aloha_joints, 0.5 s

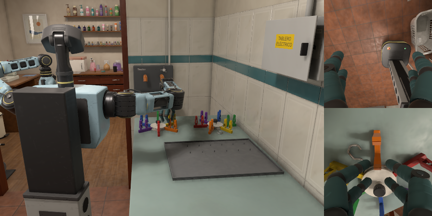R joints 82 49 -78 66 -97 94 43, 570 -369 74, 0 -1 -100, -89 46 0, 24, tips 19 -20 131, 19 20 131, -19 20 131, -19 -20 131. L joints 140 65 -120 113 114 -97 134, 407 283 225, 0 0 -100, 0 -100 0, 112, tips 19 66 131, 19 -66 131, -19 -66 131, -19 66 131. Torso joints 703. Base. Camera -914 -487 582, 95 10 -28, 10 -100 -1
[2.440, 1.136, -2.098, 1.974, 1.989, -1.695, 2.341, 1.00, 0.019, 0.066, 0.131, 0.019, -0.066, 0.131, -0.019, -0.066, 0.131, -0.019, 0.066, 0.131, 1.439, 0.859, -1.366, 1.156, -1.698, 1.636, 0.757, 0.22, 0.019, -0.020, 0.131, 0.019, 0.020, 0.131, -0.019, 0.020, 0.131, -0.019, -0.020, 0.131, 0.703, 0.000, 0.000, 0.000]

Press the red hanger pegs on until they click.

[2.441, 1.136, -2.098, 1.974, 1.989, -1.695, 2.341, 1.00, 0.019, 0.066, 0.131, 0.019, -0.066, 0.131, -0.019, -0.066, 0.131, -0.019, 0.066, 0.131, 1.488, 0.869, -1.341, 1.216, -1.684, 1.713, 1.011, 0.22, 0.019, -0.020, 0.131, 0.019, 0.020, 0.131, -0.019, 0.020, 0.131, -0.019, -0.020, 0.131, 0.703, 0.000, 0.000, 0.000]
